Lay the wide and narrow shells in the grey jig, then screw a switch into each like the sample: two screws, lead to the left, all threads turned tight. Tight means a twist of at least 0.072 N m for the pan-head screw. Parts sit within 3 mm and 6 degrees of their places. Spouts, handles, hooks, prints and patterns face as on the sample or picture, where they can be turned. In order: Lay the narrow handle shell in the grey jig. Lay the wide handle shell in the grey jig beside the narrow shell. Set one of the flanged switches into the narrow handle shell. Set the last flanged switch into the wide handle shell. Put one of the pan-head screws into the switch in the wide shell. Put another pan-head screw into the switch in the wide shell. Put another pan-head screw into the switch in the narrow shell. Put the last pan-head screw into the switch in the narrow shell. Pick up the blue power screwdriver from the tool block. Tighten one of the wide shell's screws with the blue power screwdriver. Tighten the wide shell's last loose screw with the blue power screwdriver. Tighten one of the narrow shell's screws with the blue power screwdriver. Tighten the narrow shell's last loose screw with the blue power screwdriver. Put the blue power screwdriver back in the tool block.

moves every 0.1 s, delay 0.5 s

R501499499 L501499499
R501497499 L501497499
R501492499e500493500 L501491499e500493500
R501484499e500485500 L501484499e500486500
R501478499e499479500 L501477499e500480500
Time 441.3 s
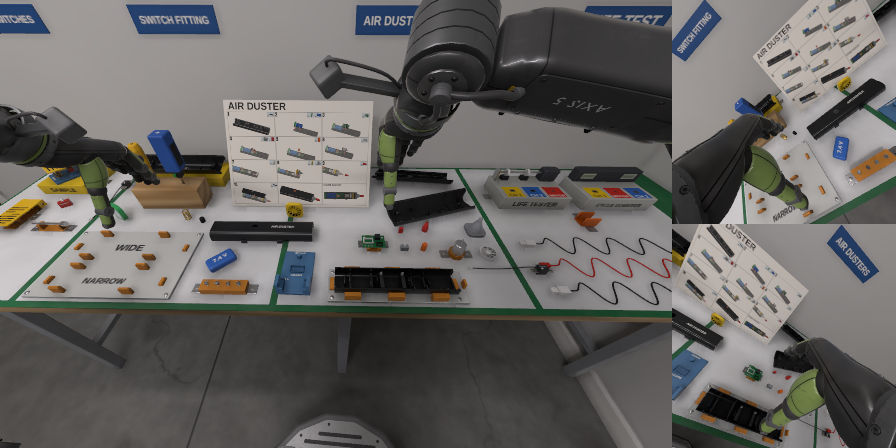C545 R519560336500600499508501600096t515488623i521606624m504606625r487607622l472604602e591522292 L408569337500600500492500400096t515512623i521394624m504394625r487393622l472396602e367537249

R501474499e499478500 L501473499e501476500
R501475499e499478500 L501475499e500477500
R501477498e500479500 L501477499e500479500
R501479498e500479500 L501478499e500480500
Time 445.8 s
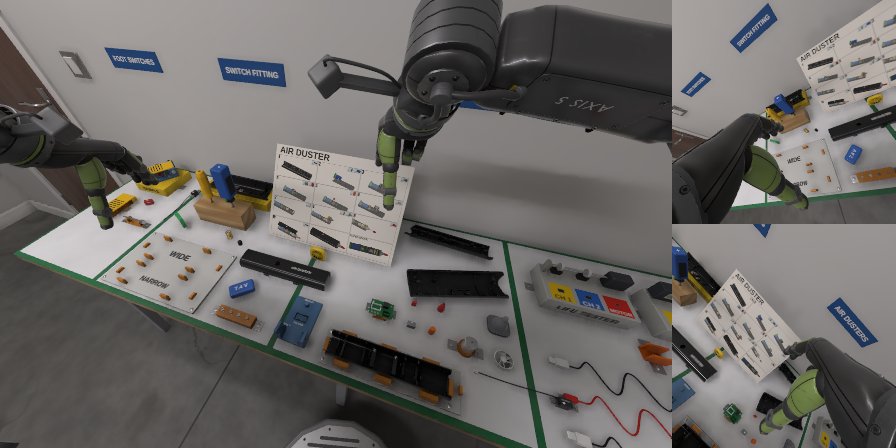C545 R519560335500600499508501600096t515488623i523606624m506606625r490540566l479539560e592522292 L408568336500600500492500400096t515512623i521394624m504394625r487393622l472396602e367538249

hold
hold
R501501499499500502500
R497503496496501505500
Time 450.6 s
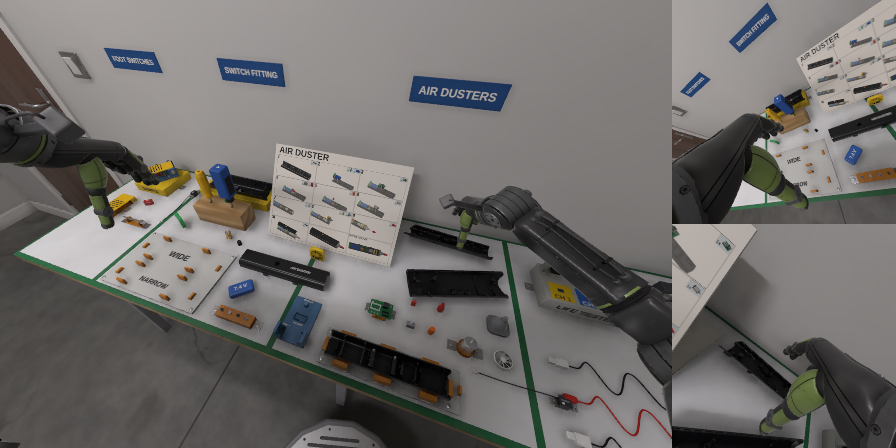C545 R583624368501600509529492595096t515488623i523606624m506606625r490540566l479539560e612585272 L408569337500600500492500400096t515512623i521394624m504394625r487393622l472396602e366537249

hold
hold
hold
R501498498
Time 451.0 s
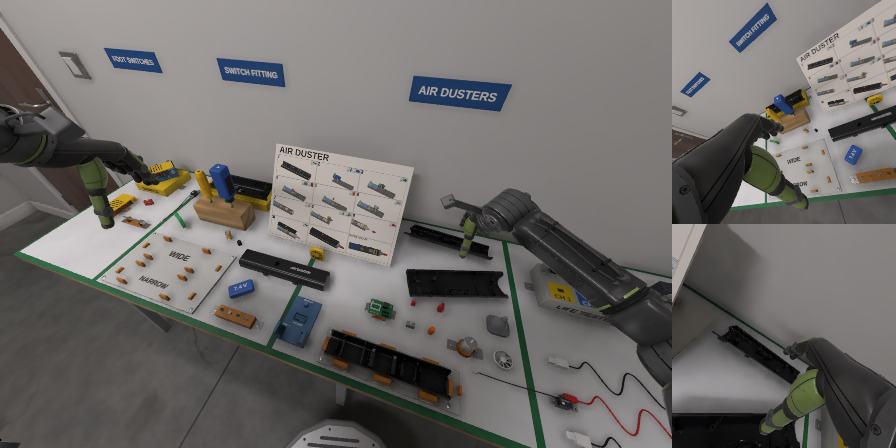C545 R586628363500600500540500592096t515488623i523606624m506606625r490540566l479539560e612585272 L408569337500600500492500400096t515512623i521394624m504394625r487393622l472396602e366537249

hold
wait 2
R502503508t500505501i500492501m500495500
R505506518
R506509526t500505501m500495500
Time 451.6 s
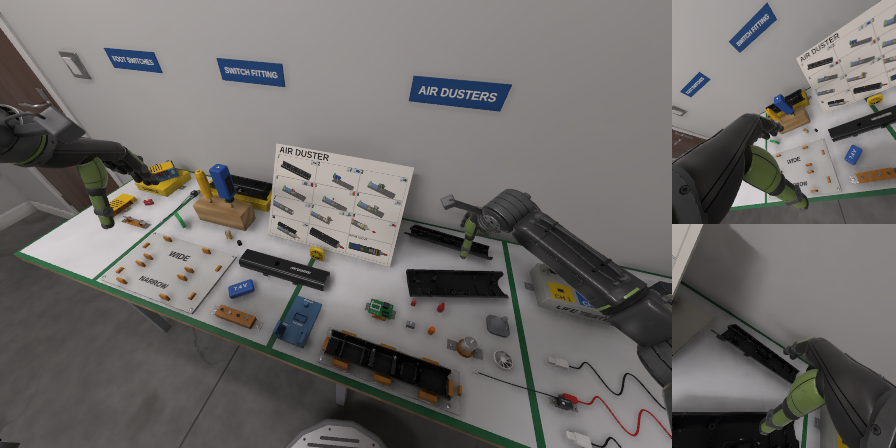C545 R586628363500600500540500592096t515488623i523606624m506606625r490540566l479539560e612585272 L408569337500600500492500400096t515512623i521394624m504394625r487393622l472396602e367537249

R507511530500500501500m500499500
R507512530t500510502i500496501m500496501r500500499l500501499
R507511528t500502500i501500500m500497500l500500499
R506509522t500507501i500497500m500496500
R504505516t500513501i500494501m500494500r500500497l501500497
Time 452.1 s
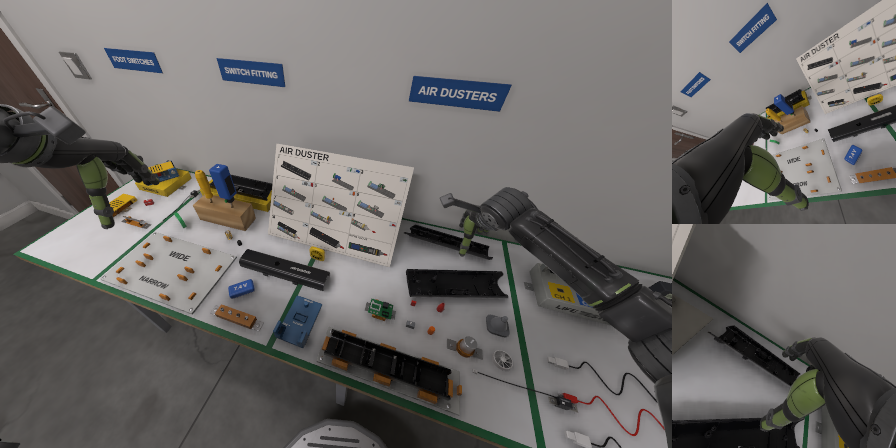C545 R587629367500600500540500592094t515492624i523598625m506602625r490540566l479539560e610586275 L408568337500600500492500400096t515512623i521394624m504394625r487393622l472396602e366537249

R502502508t500497499i500502500m500501500r500500501l501500500
Rm500502500
Rr500500502
hold
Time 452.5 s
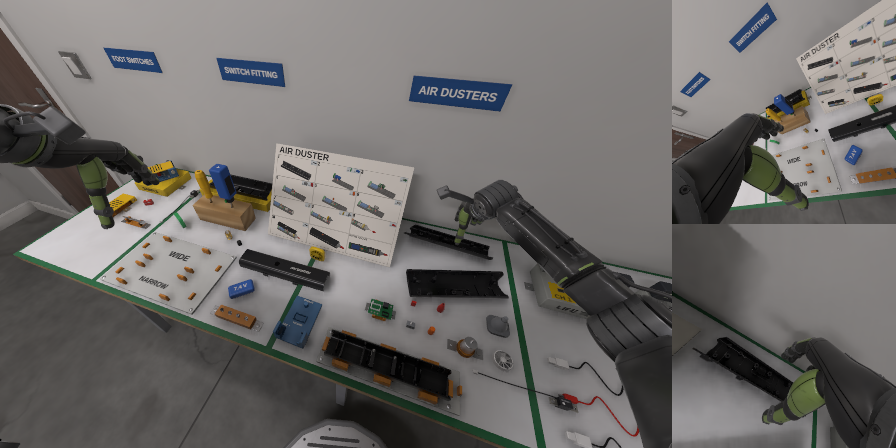C545 R590635380499600499540501592083t515499625i523596626m506598626r490540566l478539559e601586283 L408569336500600500492500400096t515512623i521394624m504394625r487393622l472396602e367538249

hold
R501499499
R501505499500501500500
R499515499
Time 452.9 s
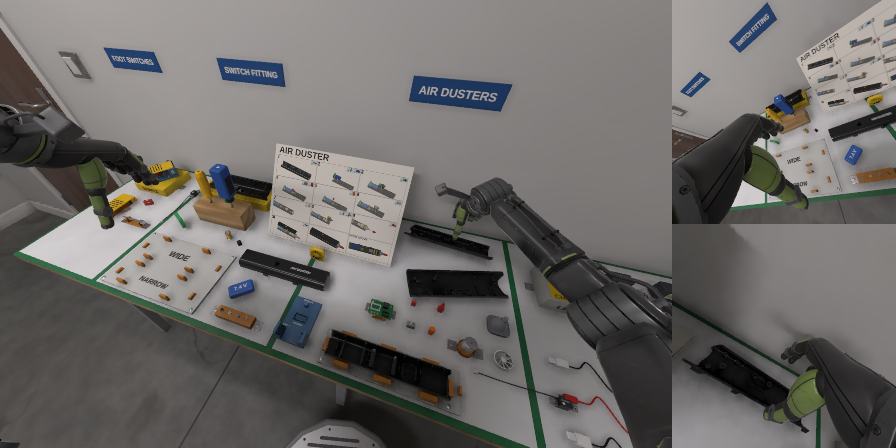C545 R591636385499600500540501592079t515502625i524595626m506596626r490540565l479539558e598586287 L408569336500600500492500400096t515512623i521394624m504394625r487393622l472396602e367538249

R498522499
R499523499500501500500
R500521499
R500519499
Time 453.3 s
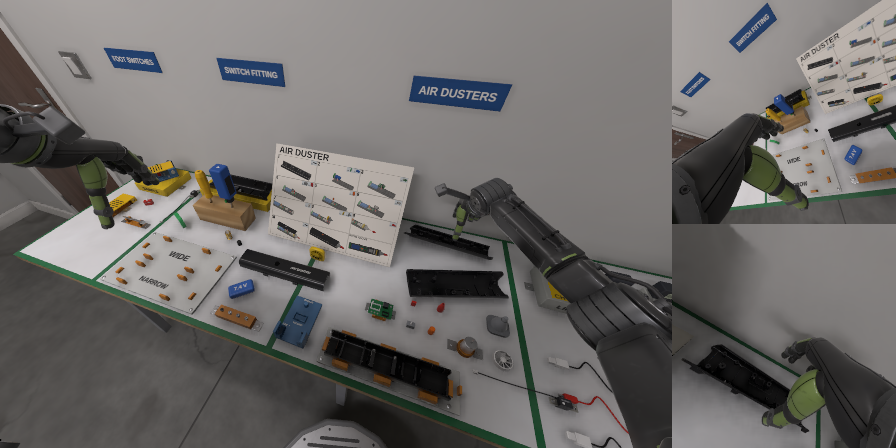C545 R591637385500600500540500591087t515496624i524597626m506597626r490540566l479539559e598586287 L408569336500600500492500400096t515512623i521394624m504394625r487393622l472396602e366538249

R500517499
R500517498
R500512498
R500505499
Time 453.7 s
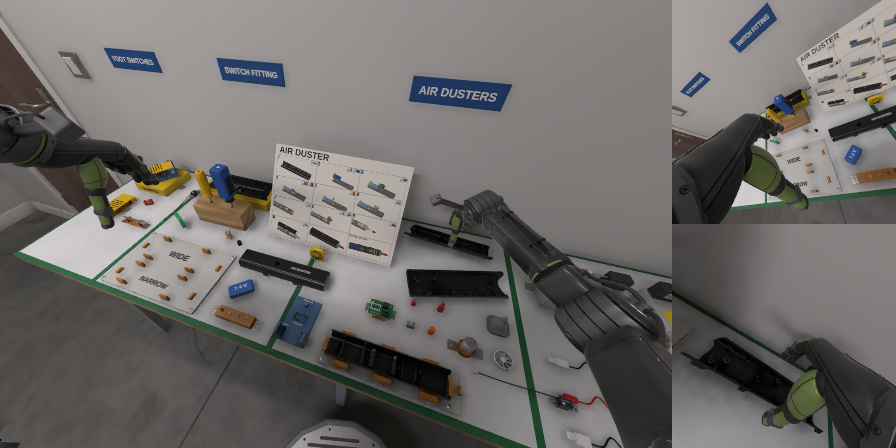C545 R590646385500600499542501591087t515496624i524597626m506597626r490540566l479539559e595589287 L408569336500600500492500400096t515512623i521394624m504394625r487393622l472396602e367538249

hold
hold
hold
Rt500506500i500496500m500496500
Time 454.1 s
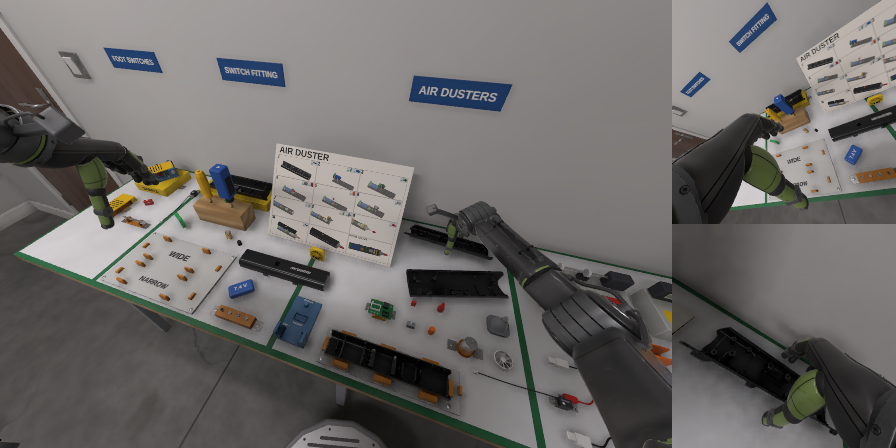C545 R590653385500600500542501591087t515496624i524597626m506597626r490540566l479539559e592592287 L408569336500600500492500400096t515512623i521394624m504394625r487393622l472396602e367538249

hold
Rt500506500i500496500m500496500
Rt500506500i500496500m500495500
Rt500506500m500495500
Rt500505500i500496500m500495500
Rt500505500i500496500m500495500
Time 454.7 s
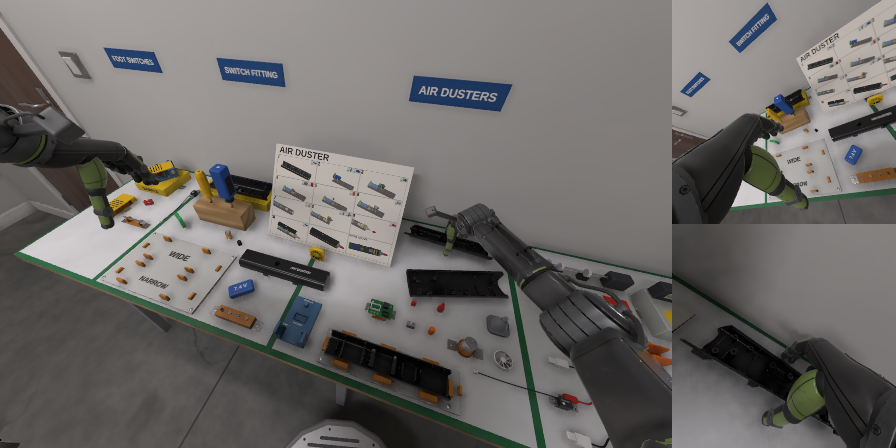C545 R590655385500600500542500591084t515497624i524596626m506597626r490540566l479539559e591592287 L408569336500600500492500400096t515512623i521394624m504394625r487393622l472396602e367538249

Rt500505500m500495500
Rt500505500i500496500m500495500
Rt500504500i500496500m500495500
Rt500504500i500496500m500495500
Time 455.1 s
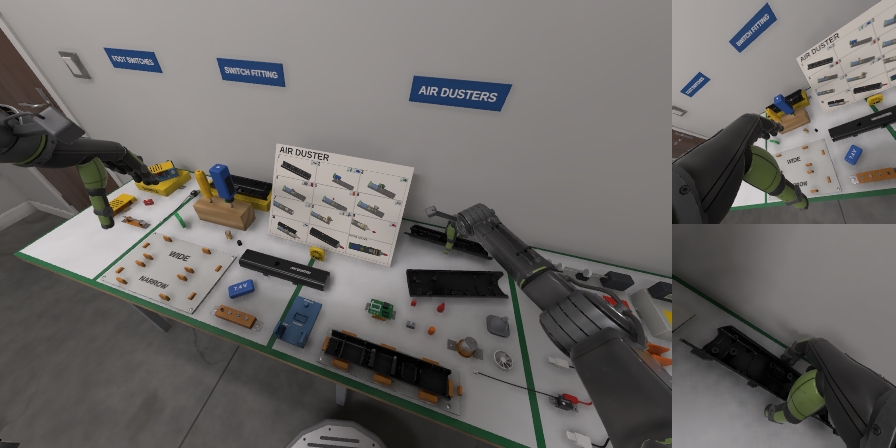C545 R590655385500600500542500591070t515506624i524591626m506590626r490540566l479539559e591592287 L408569336500600500492500400096t515512623i521394624m504394625r487393622l472396602e367538249

Rt500504500i500496500m500495500
Ri500496500m500494500
Rt500499500i500496500m500500499
Ri500495500
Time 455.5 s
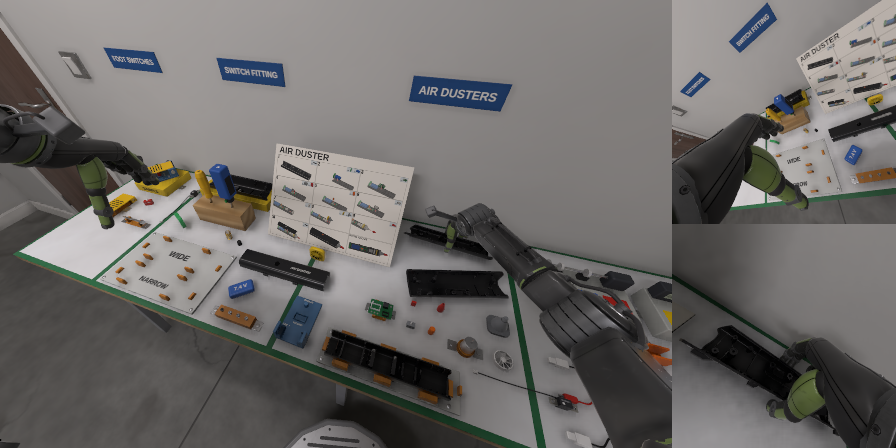C545 R590655385500600500542500591058t515512624i524586626m506584626r490540566l479539559e591592287 L408569336500600500492500400096t515512623i521394624m504394625r487393622l472396602e367538249

Ri500498500
Rt500506500m500496500r500500499
Rt501513499i500497499m500493499r500500497l500500498
Rt501516498i499494499m500492499
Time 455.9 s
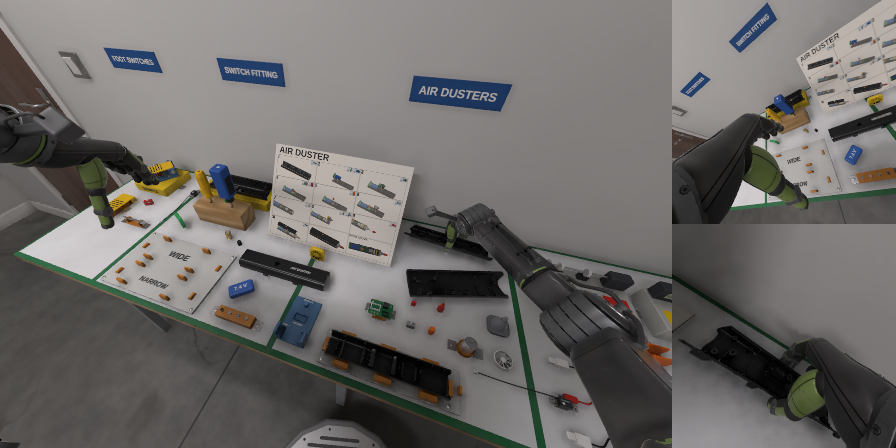C545 R590655385500600500542500591051t515514624i524581626m506579626r490540566l479539559e591592287 L408569336500600500492500400096t515512623i521394624m504394625r487393622l472396602e367538249

Ri499493499r500500497l501500497
Ri499492499m500491498r500500497
Rt500512498i500491499m500491498r500500497l501501497
Rt500508499i500493499m500493499r500500497
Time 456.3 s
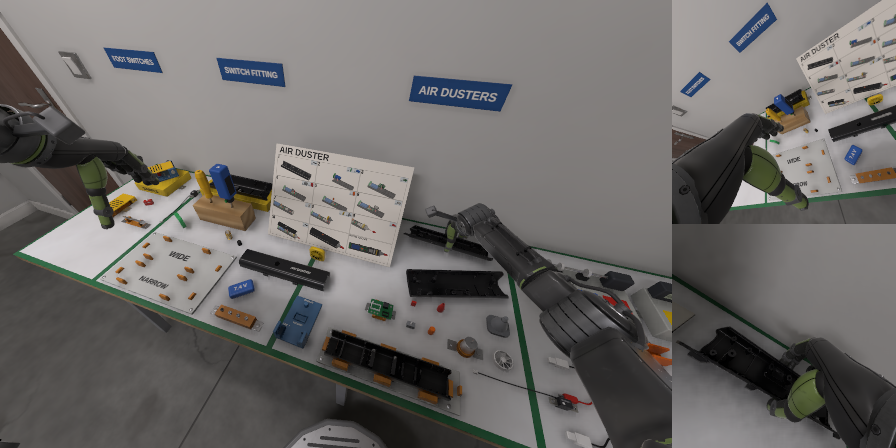C545 R590655385500600500542500591051t515513624i524579626m506579625r490540566l479539559e591592287 L408569336500600500492500400096t515512623i521394624m504394625r487393622l472396602e367538249

Ri500493499r500500497l500500498
Rt500508499m500494499l500500498
Rt500504499i500497499m500497499r500500499l500500499
Rt500496500i500503500m500504500r500500501l500500501
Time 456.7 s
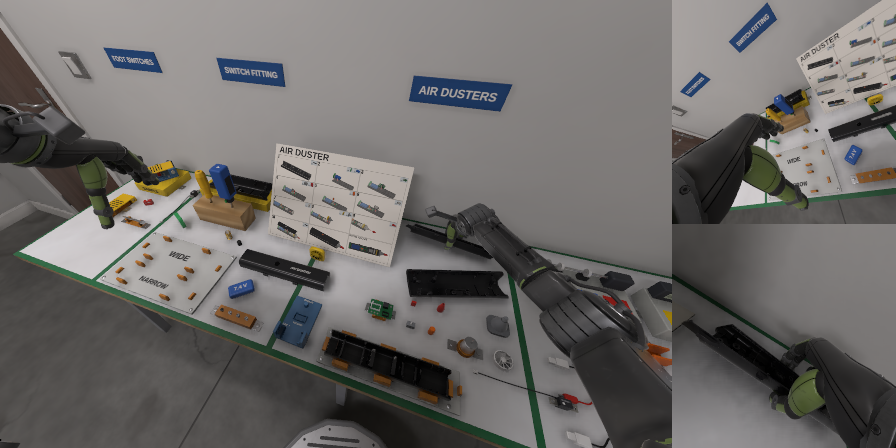C545 R590655385500600500542500591038t516522624i523575625m506575625r490540563l479539557e591592287 L408569336500600500492500400096t515512623i521394624m504394625r487393622l472396602e367538249

Rt500494501i500506501m500506501
Rt500492501i500507501m500507501
Rt500487501i500511501m500512501r500500502l501500502
Rt500478501i500517501m500517501r500501503l501499502
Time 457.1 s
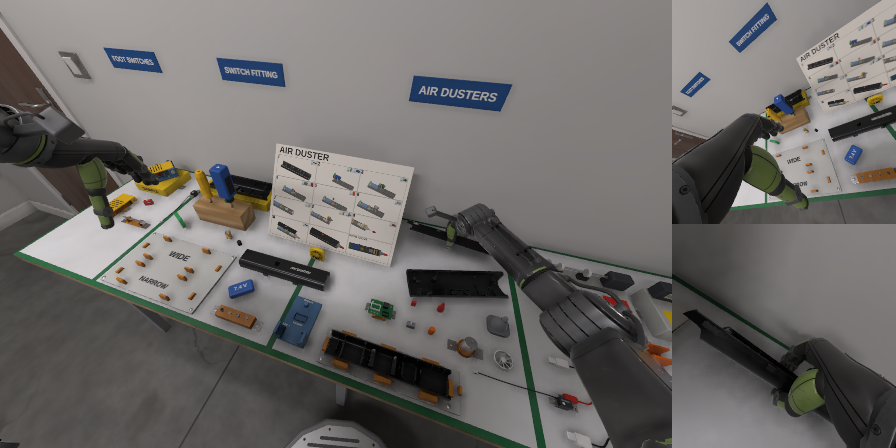C545 R590655385500600500542500591024t516529623i523569624m506567624r491540559l479540553e591592287 L408569336500600500492500400096t515512623i521394624m504394625r487393622l472396602e367538249

Ri500513500m500514500r499501503l500499502
Rt499489500m500508500r499501503l500500502
Rt499497500r500500502l500500502
Ri500501500r500500502
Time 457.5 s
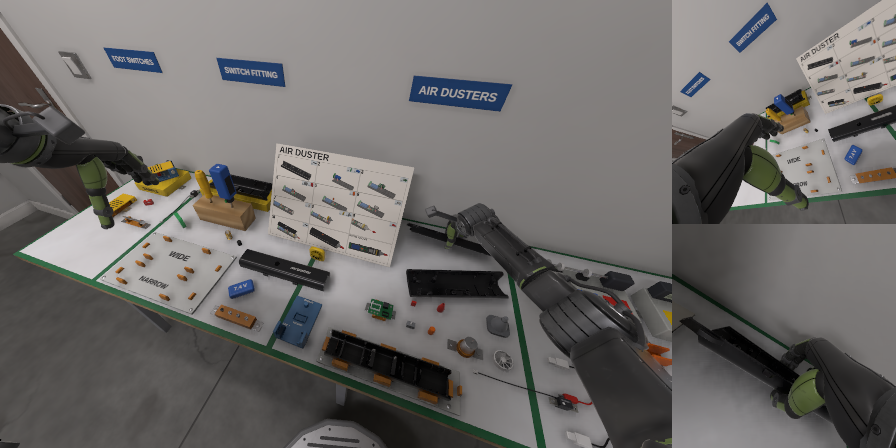C545 R590655385500600500542500591036t516523623i523574625m506573624r491540560l479540554e591592287 L408569336500600500492500400096t515512623i521394624m504394625r487393622l472396602e367538249

Rl500500502
Rr500499501
hold
Rr500500501
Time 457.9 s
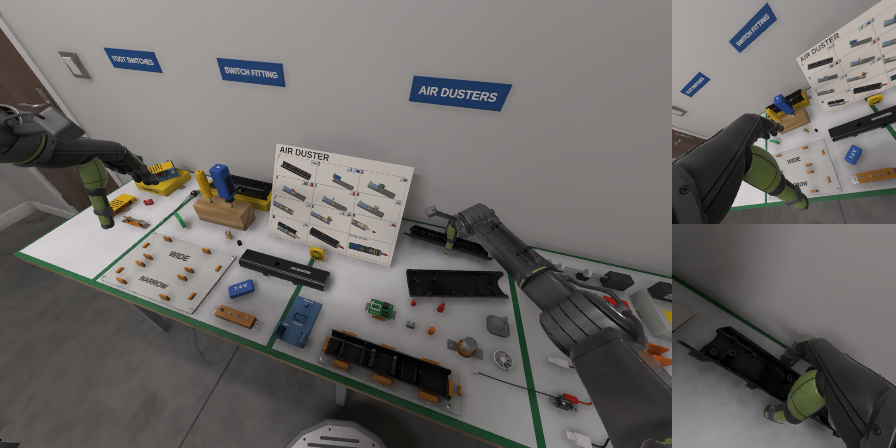C545 R590655385500600500542500591073t515502624i523590625m506590625r490541563l479539557e591592287 L408569336500600500492500400096t515512623i521394624m504394625r487393622l472396602e367538249

hold
R501497499498500501500
R501494498493500503500
R500493498492499504500
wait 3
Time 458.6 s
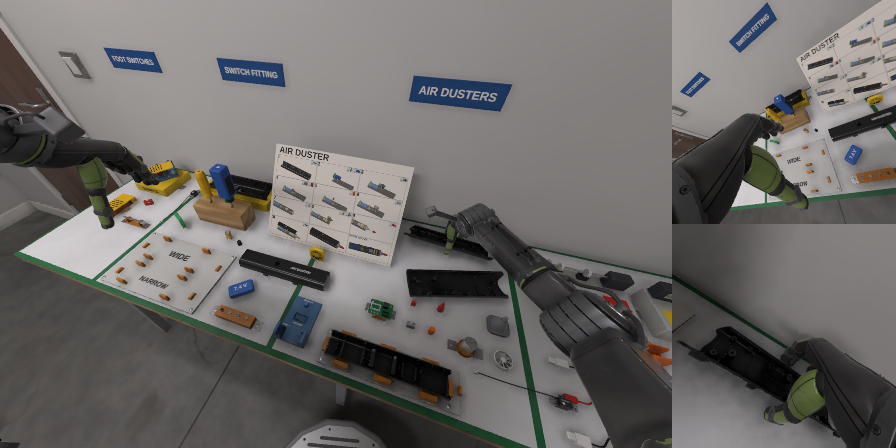C545 R590655385499600499542501591074t515502625i523591625m506591625r490540566l479539559e591592287 L408569336500600500492500400096t515512623i521394624m504394625r487393622l472396602e367538249

hold
hold
R501499498
hold
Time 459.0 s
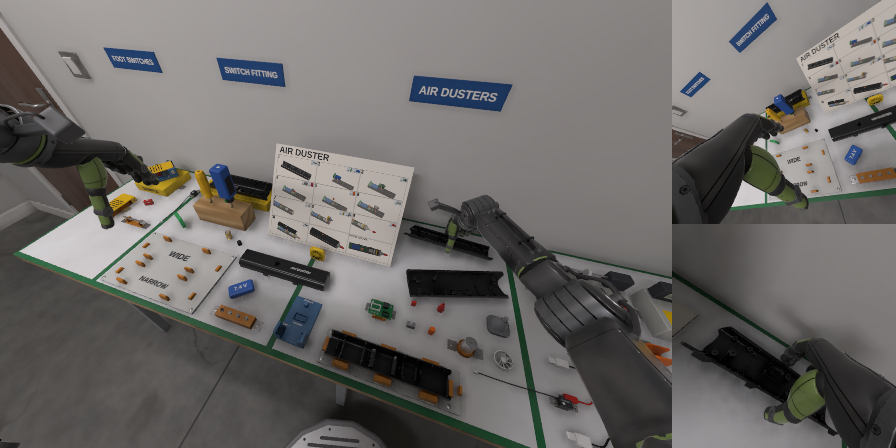C545 R590653384496600491541510591074t515502625i523591625m506591625r490540566l479539559e589589290 L408569336500600500492500400096t515512623i521394624m504394625r487393622l472396602e367538249

hold
R501499499
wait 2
Rt500504500i500495500m500495500
hold
Rt500504500i500495500m500495500
Rt500504500i500495500m500495500
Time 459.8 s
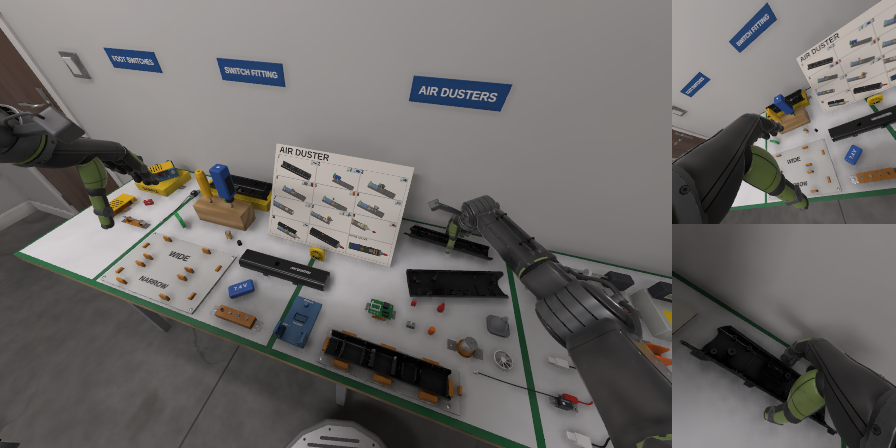C545 R590653384496600491541510591074t515502625i523591625m506591625r490540566l479539559e590589290 L408569336500600500492500400096t515512623i521394624m504394625r487393622l472396602e367538249

Rt500504500i500495500m500495500
Rt500504500i500495500m500495500
Rt500504500i500495500m500495500
Rt500504500i500495500m500495500
Rt501500500i501500500m501500500
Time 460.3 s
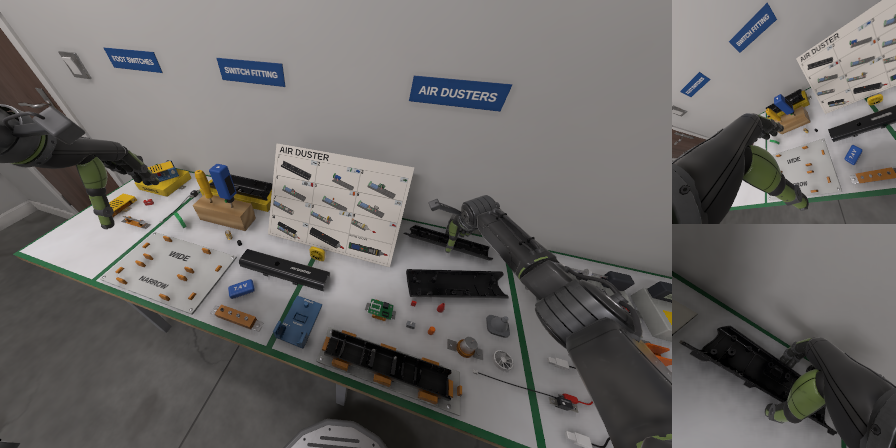C545 R590653384496600491541510591065t515506625i523586625m506586625r490540566l479539559e590589290 L408569336500600500492500400096t515512623i521394624m504394625r487393622l472396602e367538249

Rt500506500i500498500m500498500r500500499l500500499
Rt501512499i499496499m500496499r500500497l501500497
Rt501515498i499493499m500493498
Rt501513499r500500497l501501497
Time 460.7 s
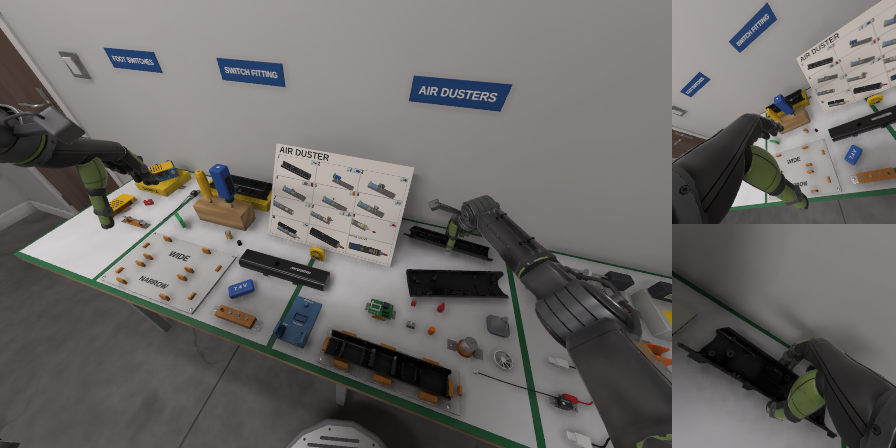C545 R590653384496600491541510591055t515510625i523580626m506580625r490540566l479539559e590589290 L408569336500600500492500400096t515512623i521394624m504394625r487393622l472396602e367538249

Rt500514498i500491499m500491498r500500497
Rt500514499r500500497l500500498
Rr500500497l500500498
Rr500500497l500500498
R500492499e503495501
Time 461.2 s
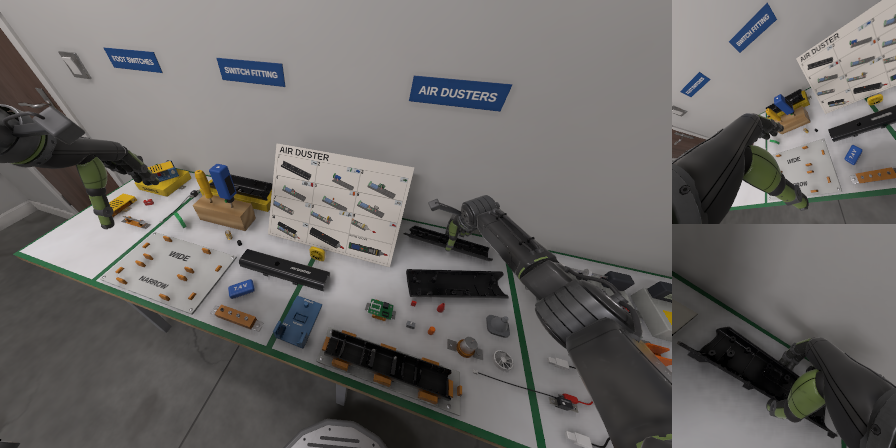C545 R590653384496600491541510591052t515512624i523580625m506579625r490540564l479539557e590589290 L408569336500600500492500400096t515512623i521394624m504394625r487393622l472396602e367538249

R500481499r500501498l500501498e507491500
R501472499
R501468499500499500500
R501463498500498500500r499501499l500501499
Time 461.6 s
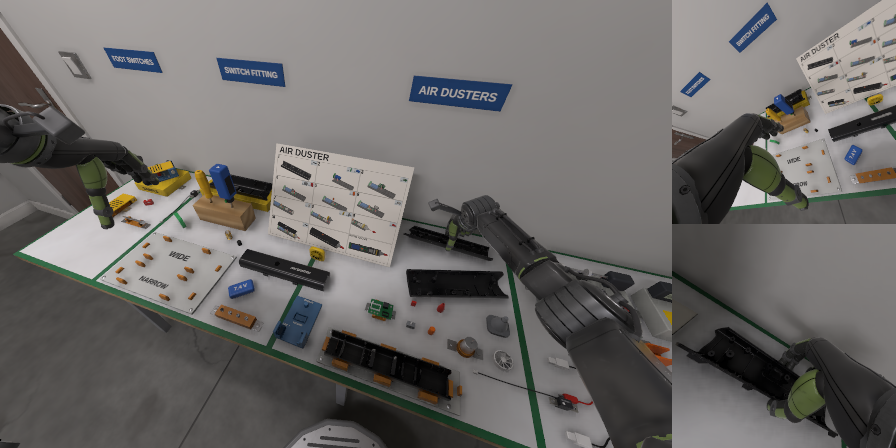C545 R590653384496600491541510591052t515512624i524579625m507579625r490540560l479539554e590589290 L408569336500600500492500400096t515512623i521394624m504394625r487393622l472396602e367538249

R501454499500497500500
R500448499500496500500
R500446498500495500500t501515498r500501499
R498450493500492500500
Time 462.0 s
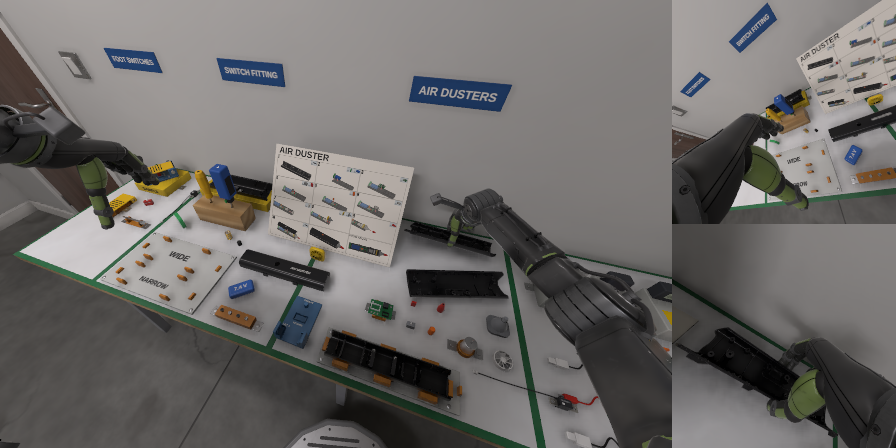C545 R590648384496600492541509591052t515512624i524579625m507579625r490541558l479540552e592587290 L408569336500600500492500400096t515512623i521394624m504394625r487393622l472396602e366538249

R496457484500488500500e517485493
R493468476500485501500e521491486
R492482470500483501500e522498481
R490492467500481500500
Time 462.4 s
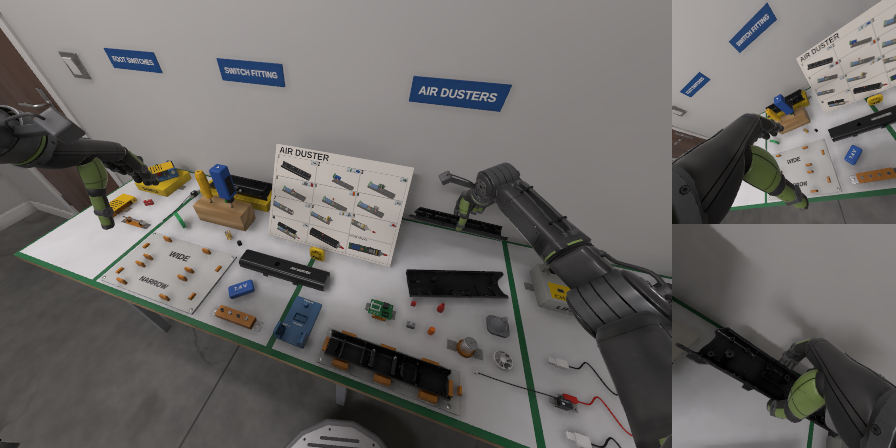C545 R590628384497600492537509592052t515512624i524579625m507579625r490542557l478541551e597581289 L408569336500600500492500400096t515512623i521394624m504394625r487393622l472396602e366538249

R489498466500481500500
R489500466500481501500
R489500466500481501500
R489500466500481500500
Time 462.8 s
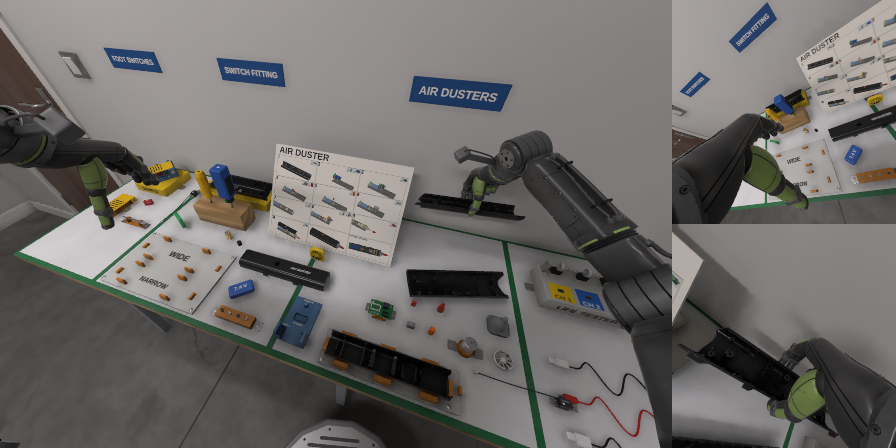C545 R588609378498600491521509597052t515512624i524579625m507579625r490542556l478541551e605575286 L408569336500600500492500400096t515512623i521394624m504394625r487393622l472396602e367538249

R488500466500481500500
R489499467500481500500t502514499i499492499
R489499467500481501500
R489500466500481501500
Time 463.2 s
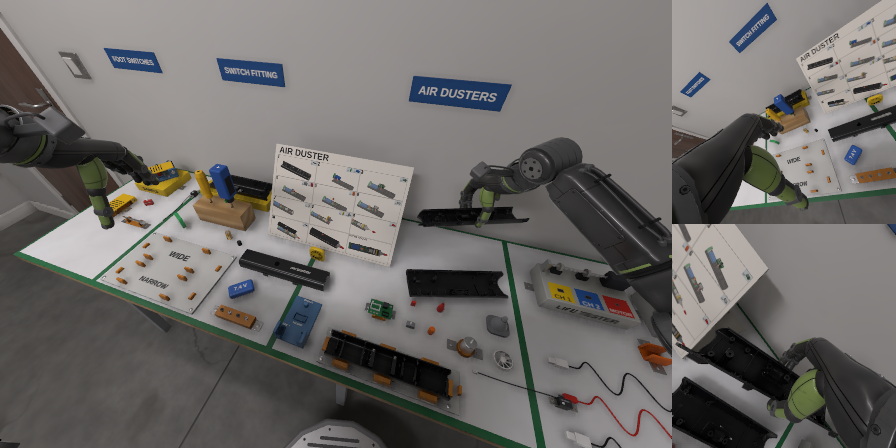C545 R583607364500600492493508599052t515512624i524579625m507579625r490542556l478541551e614576276 L408569336500600500492500400096t515512623i521394624m504394625r487393622l472396602e366538249

R489500466500482500500
R489499466500482500500
R489499467500481500500
R489500467499481500500
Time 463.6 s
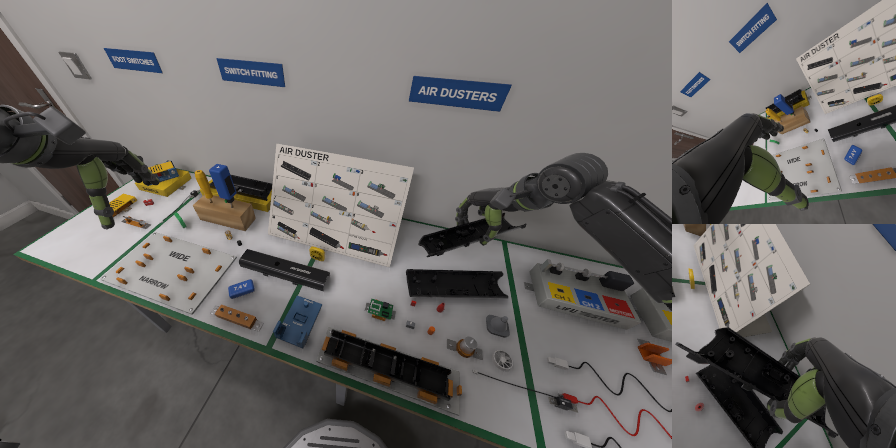C545 R578607350503600493465508593052t515512624i524579625m507579625r490542556l478541551e620576266 L408569337500600500492500400096t515512623i521394624m504394625r487393622l472396602e366538249

R489500467499481500500
R489499466500481501500
R489499466500482501500
R489499466500482500500
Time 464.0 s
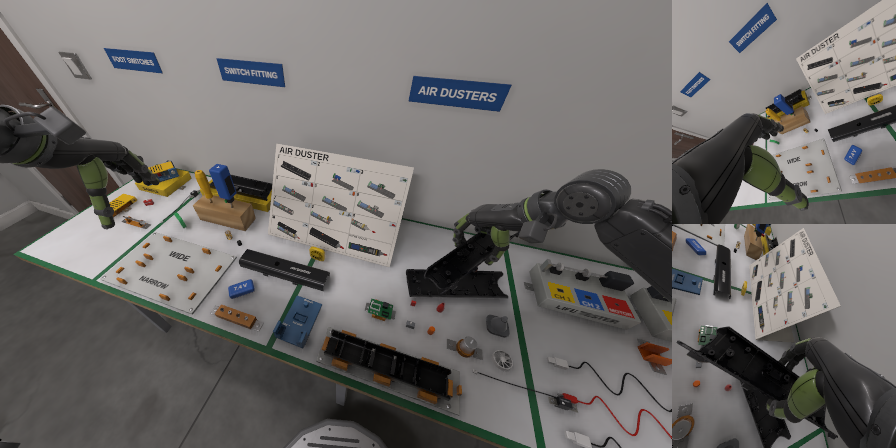C545 R573607335505600494440507580052t516512624i524579625m507578625r490542556l478541551e624574257 L408569337500600500492500400096t515512623i521394624m504394625r487393622l472396602e366537249

R488499466500481500500
R487499469500481500500
R486501473500482500500
R483502479500481500500t500515498e499502505
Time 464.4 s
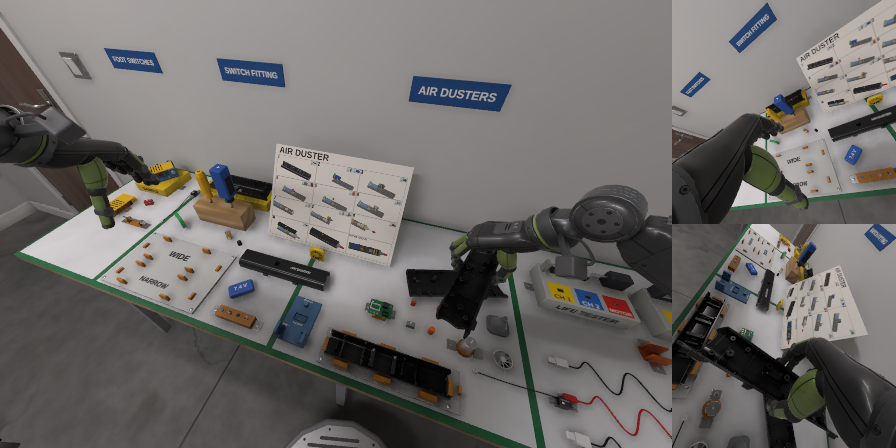C545 R568608321506600496420507559052t516512624i524579625m507578625r490542556l478541551e628572250 L408569337500600500492500400096t515512623i521394624m504394625r487393622l472396602e366537249

R480502485499481500500
R476503492500481500500
R473505499500482501500
R470505504499482501500
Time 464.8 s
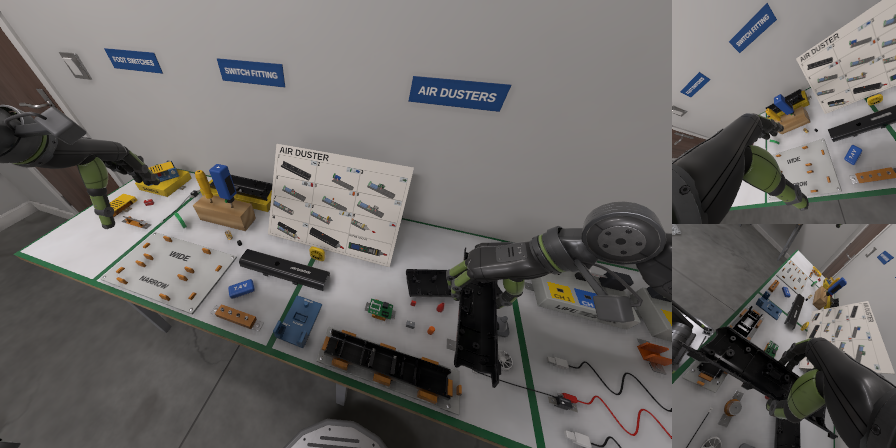C545 R563607307507600498406507534052t516512624i524579625m507578625r490542556l478541551e629569245 L408569337500600500492500400096t515512623i521394624m504394625r487393622l472396602e366537249

R468505508500481500500
R467506510500481500500
R468506510500482500500
R468506509500482500500
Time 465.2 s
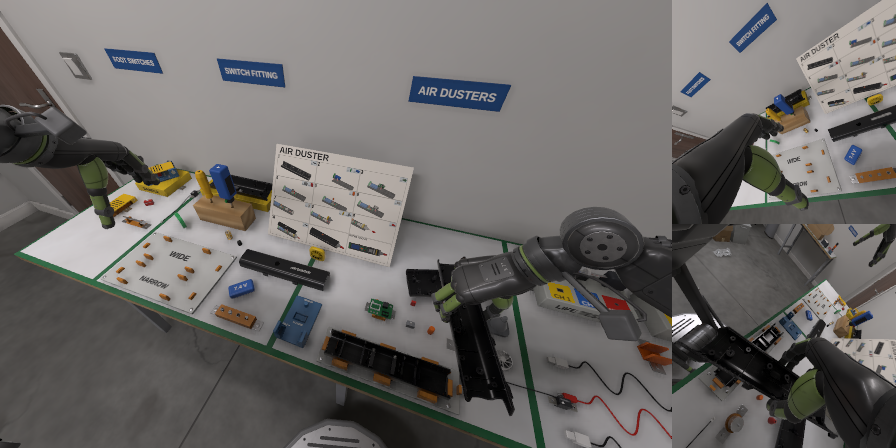C545 R554609301507600500400507506052t516512624i524579625m507578625r490542556l478541551e627573250 L408569337500600500492500400096t515512623i521394624m504394625r487393622l472396602e366537250

R468506509500482501500
R468506510501481501500
R468506510501481500500
R468506510500482500500
